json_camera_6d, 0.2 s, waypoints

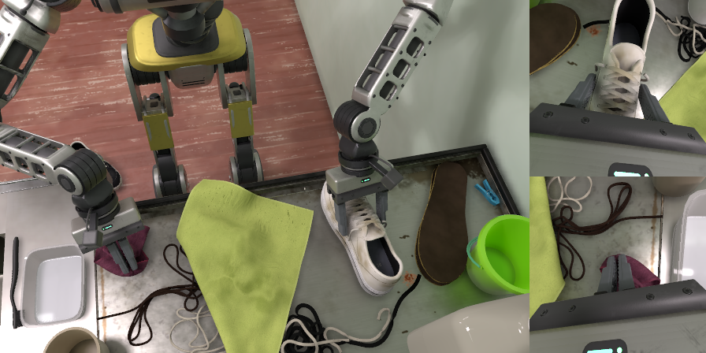R -255 164 842, 20 82 53, -90 37 -23, 5. L 185 87 857, 15 86 49, -95 26 -17, 69. Camera 1741, 4 -45 -89
{"right": {"position": [-0.255, 0.164, 0.842], "rotation": [0.385, 0.433, -0.815, -0.900, 0.371, -0.228], "gripper": 0.005}, "left": {"position": [0.185, 0.087, 0.857], "rotation": [0.274, 0.439, -0.856, -0.950, 0.263, -0.169], "gripper": 0.069}}

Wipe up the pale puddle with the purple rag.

{"right": {"position": [-0.255, 0.164, 0.843], "rotation": [0.385, 0.436, -0.814, -0.900, 0.371, -0.227], "gripper": 0.007}, "left": {"position": [0.185, 0.088, 0.857], "rotation": [0.275, 0.438, -0.856, -0.950, 0.262, -0.171], "gripper": 0.059}}
